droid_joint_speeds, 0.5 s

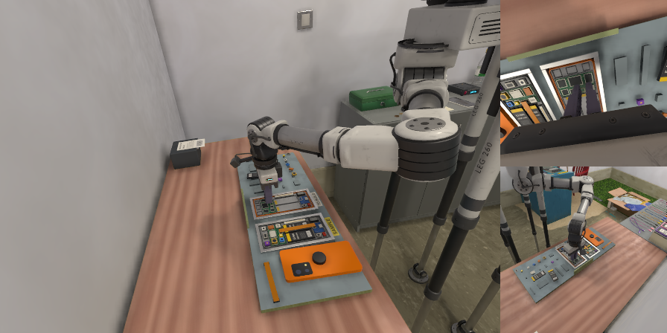R joints -61 90 99 117 94 82 -56, 672 24 39, 0 0 -100, 0 -100 0, 10. Torso joints 687. Base. Camera 750 642 544, -5 -85 -53, -99 12 -11

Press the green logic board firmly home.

[-0.01, -0.04, 0.07, -0.06, 0.06, -0.05, 0.07, 1.00, 0.000, 0.000, 0.000, 0.000]
